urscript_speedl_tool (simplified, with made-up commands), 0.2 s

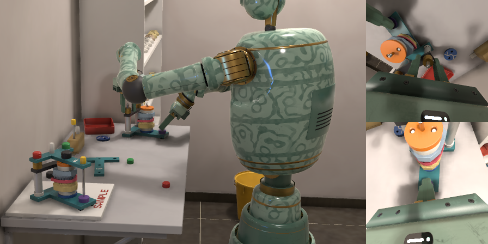R -61 594 1996, -62 78 3, 5 0 100, 0. L -192 524 1986, 0 100 0, -88 0 -47, 32. Base. Camera 1486, 1 28 96, 100 -3 0

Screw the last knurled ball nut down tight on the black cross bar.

right: speedl(in_tool([0.000, 0.000, 0.000, 0.00, 0.00, 0.00]), a=5)
right: rq_move(255)
left: speedl(in_tool([-0.003, 0.000, -0.001, 0.04, 0.01, -2.19]), a=5)
left: rq_move(180)
set_base([0.000, 0.000, 0.00])
